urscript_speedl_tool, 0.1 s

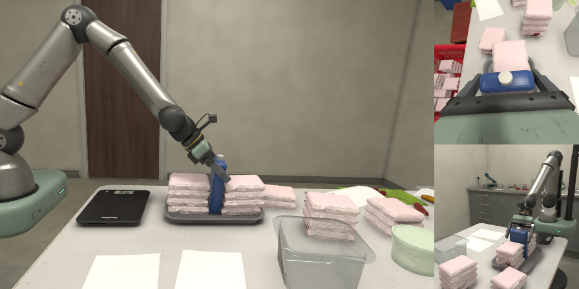R 35 264 808, 71 70 8, 11 0 -99, 110. Camera 392, 1 22 98, 100 -6 0

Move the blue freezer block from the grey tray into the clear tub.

speedl(in_tool([0.004, 0.000, -0.001, 0.00, 0.00, 0.00]), a=5)
rq_move(0)
